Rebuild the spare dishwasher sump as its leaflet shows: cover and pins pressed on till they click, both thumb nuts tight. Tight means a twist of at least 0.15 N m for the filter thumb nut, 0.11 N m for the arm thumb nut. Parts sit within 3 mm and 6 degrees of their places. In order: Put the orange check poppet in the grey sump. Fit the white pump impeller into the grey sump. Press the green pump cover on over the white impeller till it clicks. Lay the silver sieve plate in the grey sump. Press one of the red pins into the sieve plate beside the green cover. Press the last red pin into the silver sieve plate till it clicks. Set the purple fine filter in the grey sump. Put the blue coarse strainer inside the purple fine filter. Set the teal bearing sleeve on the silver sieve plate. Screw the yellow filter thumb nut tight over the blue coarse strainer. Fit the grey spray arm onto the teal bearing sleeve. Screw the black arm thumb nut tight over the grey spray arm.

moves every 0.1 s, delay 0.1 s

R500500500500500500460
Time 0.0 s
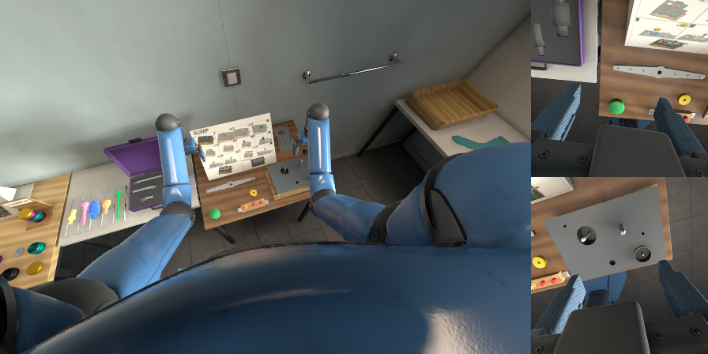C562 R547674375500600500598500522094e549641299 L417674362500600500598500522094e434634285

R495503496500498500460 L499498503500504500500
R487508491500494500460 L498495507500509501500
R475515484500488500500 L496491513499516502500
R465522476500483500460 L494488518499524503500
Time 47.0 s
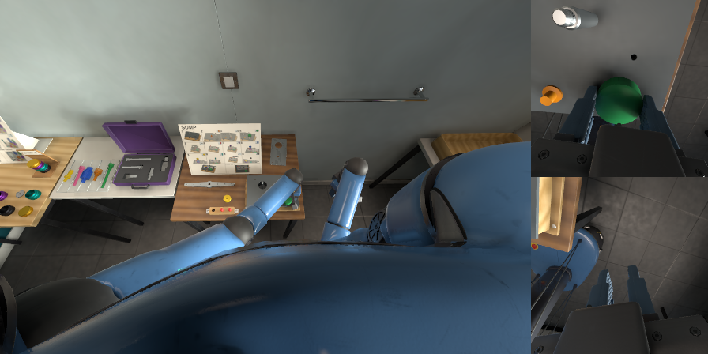C562 R581696332500600500588500548023e551651260 L528718333500600500600500493055e480634276

hold
hold
hold
hold
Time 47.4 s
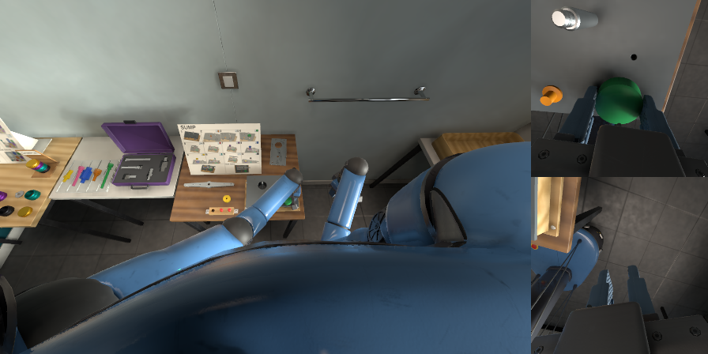C562 R581696331500600500588500548023e550651258 L528717332500600500600500493055e478634273

hold
L500499501
L499498500
hold
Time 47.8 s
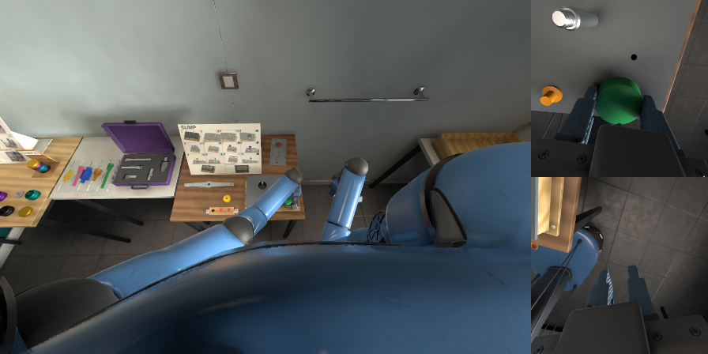C562 R581696331500600500588500548023e550651259 L528717332500600500600500493055e479634274

hold
hold
L499499499
hold
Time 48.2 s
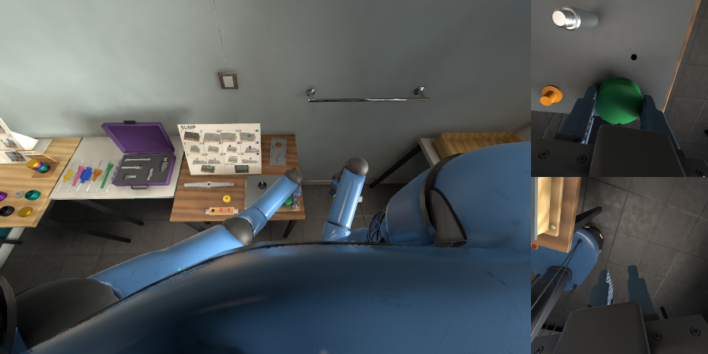C562 R581696331500600500588500548023e550651258 L528717332500600500600500493055e478634274

hold
hold
L499499499500500500510
hold
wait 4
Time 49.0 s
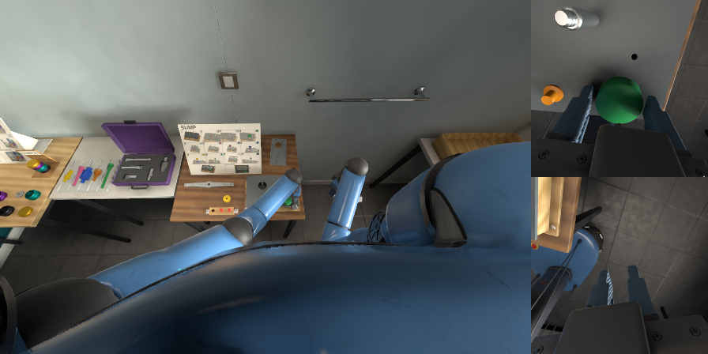C562 R581696331500600500588500548023e550651259 L528717332500600500600500493065e478634274

R498502504500501500500 L500497500
R494507514502504501500 L500488501
R490512527503508502500 L495482500500499500500
R485518541505512502500 L483484497500497500500
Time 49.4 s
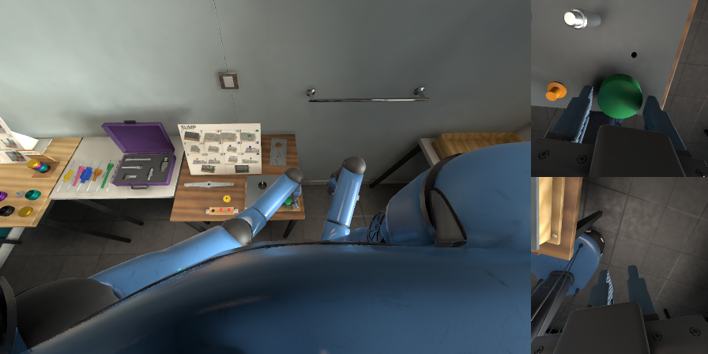C562 R579698335499600502590500544023e551651260 L527714332500600500600500493065e478635273

R481523550506514502500 L469488494500496500500
R479525554507515502500 L455490491500494500500
R479524555507516502500 L445492489500492500500
R479524555508516501500 L441494488500492500500
